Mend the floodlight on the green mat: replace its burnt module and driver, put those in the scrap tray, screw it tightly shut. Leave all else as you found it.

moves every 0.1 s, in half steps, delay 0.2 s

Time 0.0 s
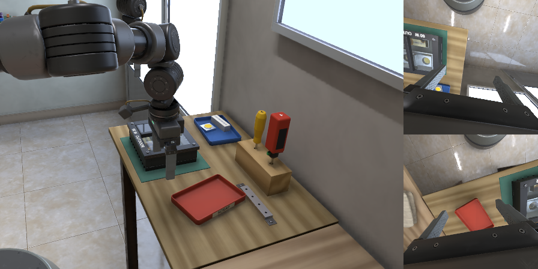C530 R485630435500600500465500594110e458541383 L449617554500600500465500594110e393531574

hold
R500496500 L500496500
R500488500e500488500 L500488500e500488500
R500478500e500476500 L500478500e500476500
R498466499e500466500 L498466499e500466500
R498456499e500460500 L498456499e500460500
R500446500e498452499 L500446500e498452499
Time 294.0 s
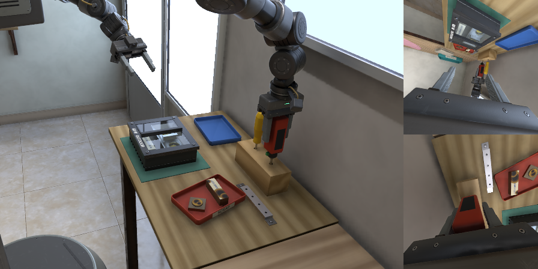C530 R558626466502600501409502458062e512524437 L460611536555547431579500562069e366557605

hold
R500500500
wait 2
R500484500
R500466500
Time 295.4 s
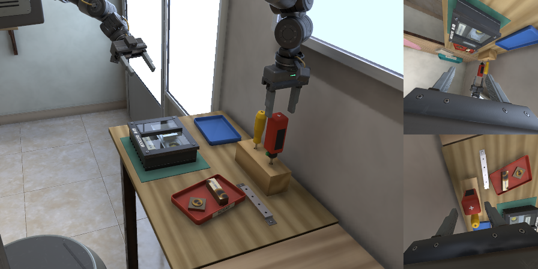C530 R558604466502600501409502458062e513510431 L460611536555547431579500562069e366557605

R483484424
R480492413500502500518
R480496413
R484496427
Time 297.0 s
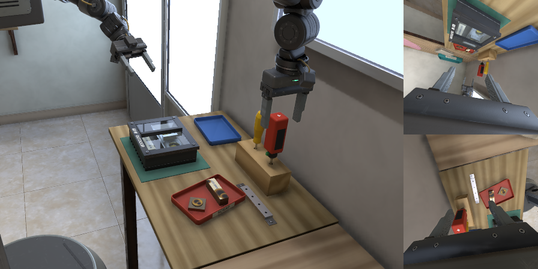C530 R553600440502600501409502459080e507508405 L460611536555547431579500562069e366557605

hold
hold
hold
hold
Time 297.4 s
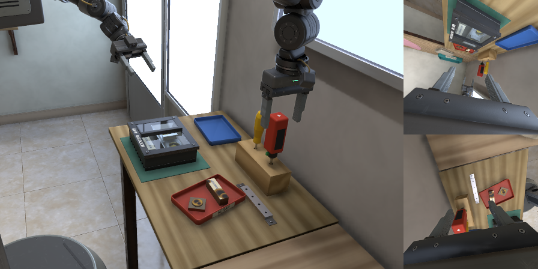C530 R553601440502600501409502459080e507508405 L460611536555547431579500562069e366557605

done
